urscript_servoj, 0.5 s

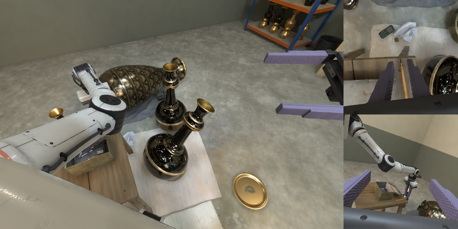R joints 46 33 -21 83 -52 89 -72, 465 -92 906, -21 97 -7, 96 22 18, 128. L joints 59 1 79 58 -57 -75 172, 515 534 509, 9 11 -99, 77 -64 0, 28. Torso joints 142. Head 20 50. Camera 142 26 1107, 61 22 -76, 34 -94 0
servoj([0.8073, 0.5699, -0.3663, 1.4523, -0.9008, 1.5555, -1.2637]) # right
rq_move(0) # right
servoj([1.0382, 0.0100, 1.3772, 1.0160, -0.9968, -1.3055, 3.0100]) # left
rq_move(199) # left
set_torso([0.142])
set_head([0.3519, 0.8706])

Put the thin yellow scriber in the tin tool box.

servoj([0.8091, 0.5689, -0.3672, 1.4510, -0.9011, 1.5557, -1.2629]) # right
servoj([1.0904, 0.0357, 1.6153, 0.9086, -1.1774, -1.1285, 3.0013]) # left
rq_move(204) # left
